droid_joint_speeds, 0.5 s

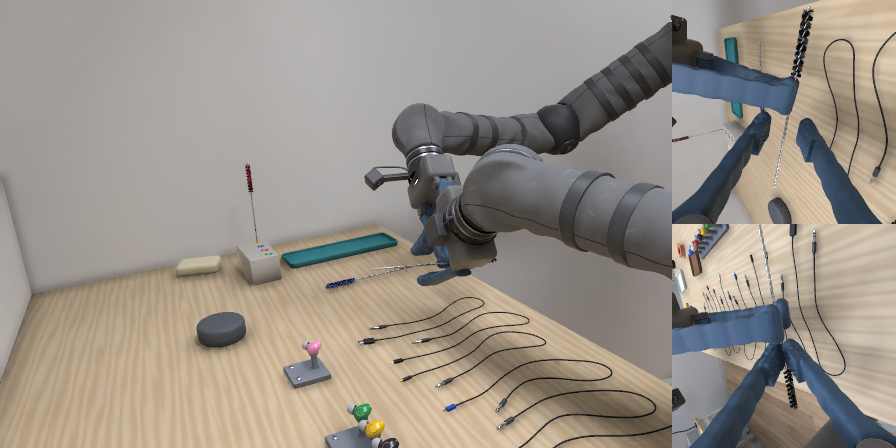R joints 52 6 -54 71 -124 95 -13, 517 149 83, -25 69 -68, 43 -55 -72, 0. L joints 24 54 -36 113 -119 53 -133, 546 178 86, 47 -65 -60, -24 56 -79, 30. Camera 418 993 394, 29 -92 -28, -96 -28 -10

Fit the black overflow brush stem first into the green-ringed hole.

[0.00, 0.00, 0.00, 0.00, 0.00, 0.00, 0.00, 0.81, 0.00, 0.00, 0.00, 0.00, 0.00, 0.00, 0.00, 1.00]
